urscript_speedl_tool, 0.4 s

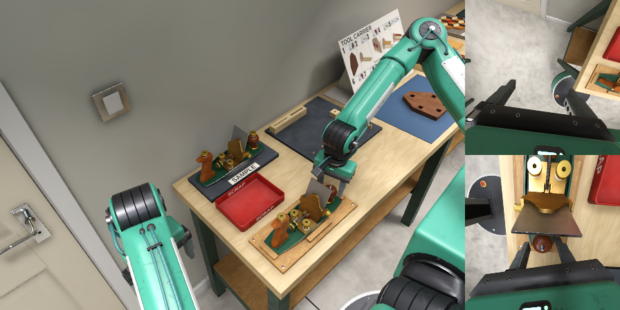R 232 817 689, -1 100 0, -82 -1 58, 53. L -189 634 337, 0 100 0, 72 0 70, 110. Base. Camera 894, -6 69 73, 100 9 0

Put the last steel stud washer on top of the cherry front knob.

speedl(in_tool([-0.067, 0.022, -0.065, 0.01, -0.01, -0.08]), a=5) # right
rq_move(131) # right
speedl(in_tool([0.000, 0.000, 0.000, 0.00, 0.00, 0.00]), a=5) # left
rq_move(0) # left
set_base([0.000, 0.000, 0.000])
